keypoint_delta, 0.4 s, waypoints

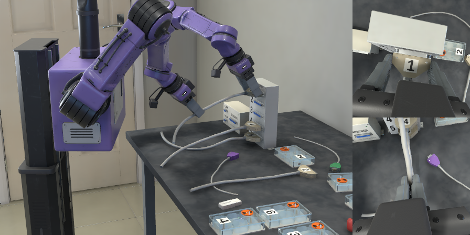R 65 539 1730, 60 76 26, 40 0 -92, 8. L 249 487 1805, 47 87 16, 32 0 -95, 69. Base. Camera 690, 0 31 95, 100 1 0

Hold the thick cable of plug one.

R500499500490501524510501476 L498498498504500487494500515 B500500500
